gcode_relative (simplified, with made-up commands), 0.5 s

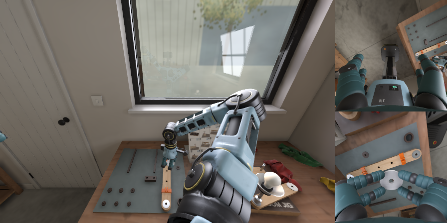R 277 -473 989, 0 0 -100, -12 99 0, 22, tips 18 -18 109, 19 20 109, -19 20 109, -19 -19 109. L 448 -22 1402, 0 0 -100, 0 -100 0, 112, tips 19 66 131, 19 -66 131, -19 -66 131, -19 66 131. Base. Camera 96 -86 1525, 41 -80 -44, -89 -46 0

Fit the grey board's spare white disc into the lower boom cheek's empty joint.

T1 G91 G1 X-0.1 Y0.5 Z0.3 A0.0 B0.0 C0.0 S7.2
T2 G91 G1 X-0.5 Y0.6 Z-0.1
M100 (base) -62.4 -3.7 -14.2
